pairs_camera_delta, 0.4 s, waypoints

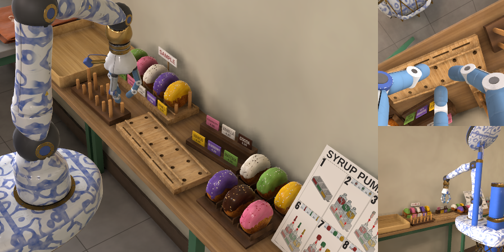R -197 -94 1687, -3 79 61, 35 -56 75, 26, tips 0 -25 146, 17 10 146, -17 9 146. Base. Camera 1170, 3 -79 -61

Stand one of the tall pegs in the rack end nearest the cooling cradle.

position x=-55 y=-29 z=+126 rotation rx=-0.6 ry=+22.2 rz=+17.2 grip=-1 thumb thumb_x=+0 thumb_y=+3 thumb_z=+1 index index_x=+1 index_y=+1 index_z=+1 middle middle_x=-1 middle_y=+0 middle_z=+1 | base forward=+0 left=+0 turn_left=+0.0
